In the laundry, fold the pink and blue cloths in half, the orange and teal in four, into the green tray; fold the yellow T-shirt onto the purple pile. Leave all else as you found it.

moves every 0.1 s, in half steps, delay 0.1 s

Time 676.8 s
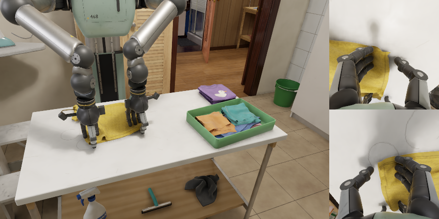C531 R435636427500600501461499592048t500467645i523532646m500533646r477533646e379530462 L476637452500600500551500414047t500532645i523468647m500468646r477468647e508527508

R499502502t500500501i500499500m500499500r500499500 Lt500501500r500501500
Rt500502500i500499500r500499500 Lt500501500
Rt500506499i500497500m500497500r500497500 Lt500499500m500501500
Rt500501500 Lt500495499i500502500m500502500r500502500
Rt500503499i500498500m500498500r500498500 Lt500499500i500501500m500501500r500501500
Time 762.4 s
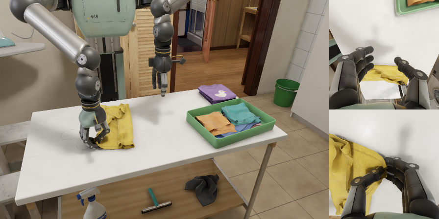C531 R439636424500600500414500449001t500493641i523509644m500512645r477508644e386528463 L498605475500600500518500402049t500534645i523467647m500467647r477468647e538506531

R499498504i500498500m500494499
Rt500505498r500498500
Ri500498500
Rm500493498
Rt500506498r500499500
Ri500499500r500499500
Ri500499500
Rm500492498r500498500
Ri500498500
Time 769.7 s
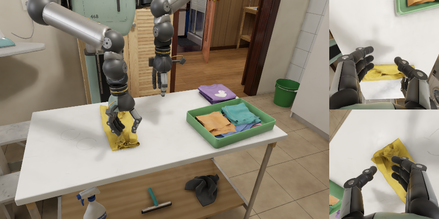C531 R467623428511599496404512525037t500472646i523527647m500527647r477526647e398530466 L498605475500600500518500402049t500534645i523467647m500467647r477468647e538506531

R498478508503534503500
R496478507503534503500i500500499m500500499r500500499
R496478507503532503500t500499500i500501500m500501500r500501500e515484505
R494480506503532503500e517476507
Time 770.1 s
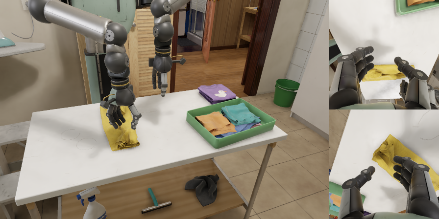C531 R467618429508600496413509549043t500469645i523530646m500530646r477530646e399528467 L498605475500600500518500402049t500534645i523467647m500467647r477468647e538506531

R492482504503534503500i500501500m500501500r500501500
R492484504503534503500
R491484503503532503500e510488503
R489486503503532503500t500499499e511480506
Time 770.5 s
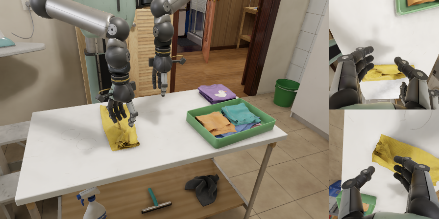C531 R466615430505600497428505570044t500469645i523530647m500531647r477531647e400525467 L498605475500600500518500402049t500534645i523467647m500467647r477468647e538506531

R489488503503534503500e511484506
R487490502503534503500e511490506
R485490500503532503500t500499500e506496502
R483494501503532503500e504500501
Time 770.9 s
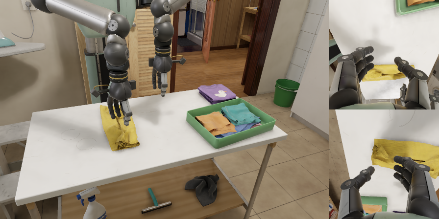C531 R464613430502600498446503584045t500468645i523530647m500531646r477531647e401520468 L498605475500600500518500402049t500534645i523467647m500467647r477468647e538506531

R484498499501528503500e505494504
R487498500501518503500
R491496501502510501500
hold
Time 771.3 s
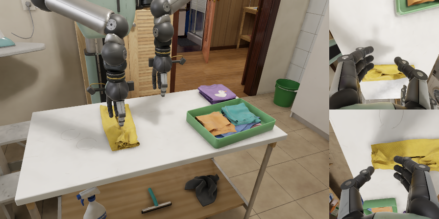C531 R461612430500600500464500593045t500468645i523530647m500531646r477531647e401519468 L498605474500600500518500402049t500534645i523467647m500467647r477468647e538506531

hold
hold
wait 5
R497504503 L497502501
R497516503e508520502 L497516501e497518495
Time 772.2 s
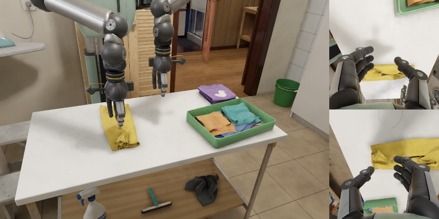C531 R461612430500600500465500594045t500467645i523530647m500531646r477531647e401519468 L498605475500600500518500402049t500534645i523467647m500467647r477468647e538506531

R497532501e508538502 L499534502e497534495
R497542501e508546502 L499544502e497544495
R499544502e508546502 L497542501e497544495
R499536504e508542502 L497536501e497540497
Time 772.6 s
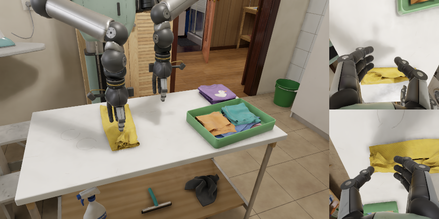C531 R460619430500600500465500594045t500467645i523530647m500531646r477531647e401525468 L498612475500600500518500402049t500534645i523467647m500467647r477468647e538512531

R497522503e506534502 L497524501e498532499
hold
hold
hold
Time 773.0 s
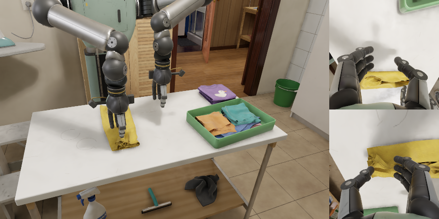C531 R461625430500600500465500594046t500467645i523530647m500531646r477531647e400532468 L498618474500600500518500402049t500534645i523467647m500467647r477468647e538519531

hold
hold
R514504481t500501500
R529510463500502500500t500504500i500498500m500498500r500498500
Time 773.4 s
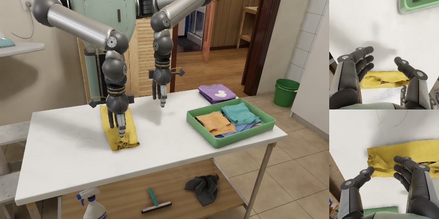C531 R461624430500600500465500594046t500467645i523530647m500531646r477531647e401531468 L498618474500600500518500402049t500534645i523467647m500467647r477468647e538518531

R528516465499504502500t500501500i500499500m500499500r500499500
R520522477497504501500t500501500
R510526488t500505499i500497500m500497500r500497500
R499530497t500501500i500499500m500499500r500499500
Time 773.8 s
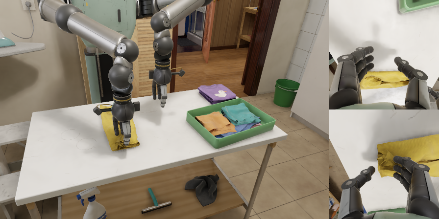C531 R466628422499600501467499594043t500469645i523530647m500530646r477530647e417539476 L498618474500600500518500402049t500534645i523467647m500467647r477468647e538518531

R495522503t500503500i500499500m500499500r500499500
Rt500499500i500499500m500499500r500499500
hold
Rt500499500
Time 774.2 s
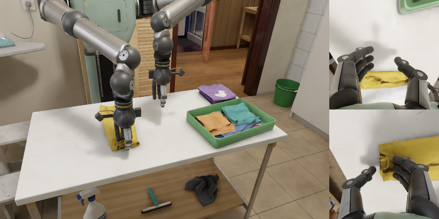C531 R467633421499600500467500595039t500471645i523528646m500528646r477528647e419543478 L498618474500600500518500402049t500534645i523467647m500467647r477468647e538518531

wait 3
R492498504
hold
R494498505
hold
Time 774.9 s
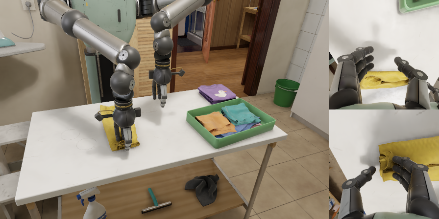C531 R467633421499600500467500595039t500471645i523527646m500528646r477527646e419543477 L498618475500600500518500402049t500534645i523467647m500467647r477468647e538518531

hold
R496502505
R494504506
R494504505
R494504505
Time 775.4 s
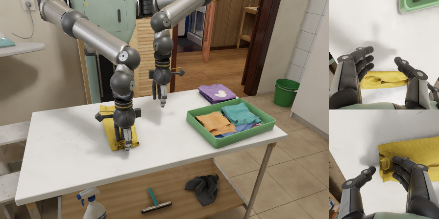C531 R467634422499600500467500595039t500471645i523527646m500528646r477527646e419543477 L498618475500600500518500402049t500534645i523467647m500467647r477468647e538518531

R496506505
R494504505
R496504505
L497498501
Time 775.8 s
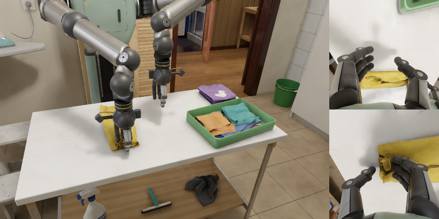C531 R467635422499600500467500595039t500471645i523527646m500527646r477527646e419544477 L498618475500600500518500402049t500534645i523467647m500467647r477468647e538518531

Ri500501500
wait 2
R495502503501500498500t500501500i500501501
R494502505503500499500i500500501m500499500r500499500
R494504505504500501500t500502500
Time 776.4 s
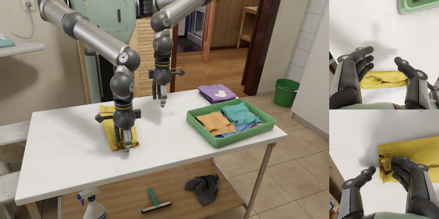C531 R467635422500600500468499595039t500471645i523527646m500527646r477527646e419544477 L498618475500600500518500402049t500534645i523467647m500467647r477468647e538518531

R496504505504500501500t500506499i500498500m500497500r500497500
R496504505504500501500t500502500m500499500r500499500e515516513
R496506505506500502500t500503500m500499500r500498500e509512511
R496504505t500500501i500500501e503504503
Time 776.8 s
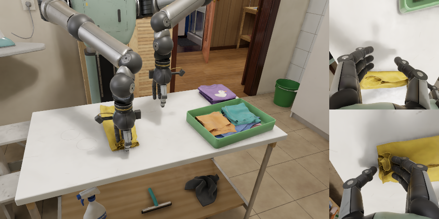C531 R466635422499600503468496595034t500474644i523525646m500526646r477525646e423547480 L498618475500600500518500402049t500534645i523467647m500467647r477468647e538519531

R494504506502500501500t500502500m500499500e497498497
R494504505t500499501m500500501e497500497
Rt500499500i500501501r500501500e501504498
hold
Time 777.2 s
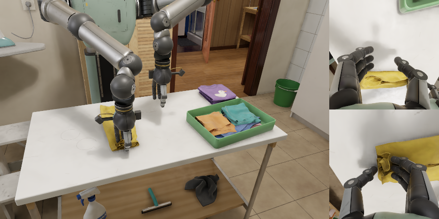C531 R466635422497600506468493594031t500475645i523524646m500524646r477524646e423546480 L498618475500600500518500402049t500534645i523467647m500467647r477468647e538519531

Rr500501501
Rt500501500i500500501m500500501r500500501
R494504505501500498500t500501500e495500494
R494504506503500499500t500502500m500499500r500499500e494494492
Rm500499500r500499500
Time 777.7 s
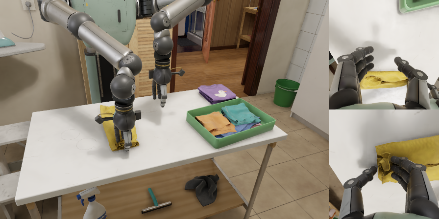C531 R466635422498600506468493594031t500474645i523523646m500524647r477524647e422545480 L498618475500600500518500402049t500534645i523467647m500467647r477468647e538519531

R496504507t500506498i500498499m500497499r500497499
R495504509t500503500i500498500m500498500r500497500
R494504511502500501500t500503499i500499500r500498500e497496497
Rt500507498i500497500m500497499r500497499e502504501
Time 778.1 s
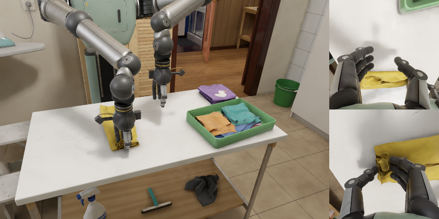C531 R466635423497600507468492594025t500478644i523520645m500521646r477521646e421543479 L498618475500600500518500402049t500534645i523467647m500467647r477468647e538519531

R494504506t500512496i500495499m500495499r500494498e506518506
R496504507e508522507
R496502507i500496500m500496500e508520507
R494502506502500501500t500505499i500496500m500496500r500496500e506516508
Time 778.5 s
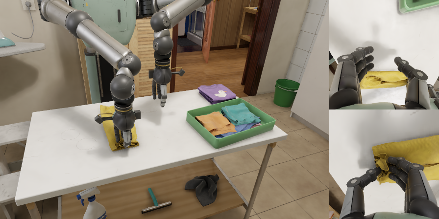C531 R466635424497600509468491594012t500487642i523516644m500517645r477516645e422544480 L498618475500600500518500402049t500534645i523467647m500467647r477468647e538518531

hold
R496502507t500503500i500497500m500496500r500497500
R496502507t500503500i500497500m500496499r500497500
R494502506t500503499i500497500
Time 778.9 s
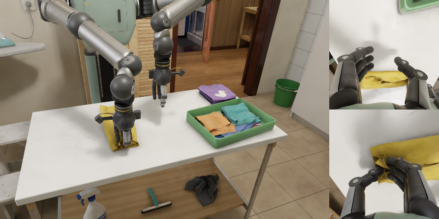C531 R466635425496599510468490594005t500491641i523513644m500514645r477513645e423545480 L498618475500600500518500402049t500534645i523467647m500467647r477468647e538519531

R493502508t500504499i500497500m500496499r500497500
R495502509i500497500
R496502507
Rt500504499i500498500m500496499r500498499
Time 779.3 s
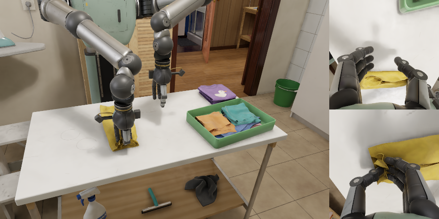C531 R465635425496599509468490594003t500492641i523510644m500512645r477510645e422544479 L498618475500600500518500402049t500534645i523467647m500467647r477468647e538519531

Rr500498500
Rm500495499
R494502506t500504499i500498500
hold
Rt500505498m500495499r500498499
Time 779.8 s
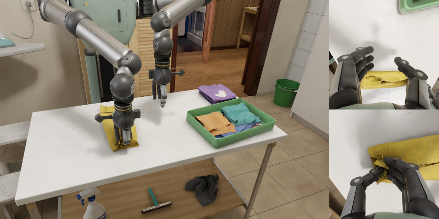C531 R465635426496599509468490594002t500492642i523508644m500512645r477508645e421543479 L498618475500600500518500402049t500534645i523467647m500467647r477468647e538519531

Ri500498500m500494499
hold
Rt500506498
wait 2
Rm500494498r500498500
hold
Ri500498500
hold
R493498508498500499500m500493498
R492490512494500498500t500507497
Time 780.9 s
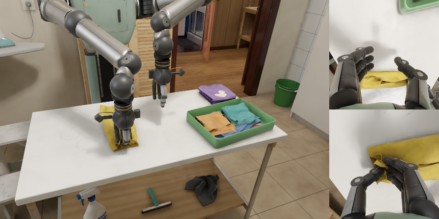C531 R465635426497599509468490594002t500492642i523507644m500512646r477506644e421543479 L498618475500600500518500402049t500534645i523467647m500467647r477468647e538519531

R490480518493500496500
R488470524491500495500i500499500r500499500
R488466525490500497500
R489466528490500497500r500499500
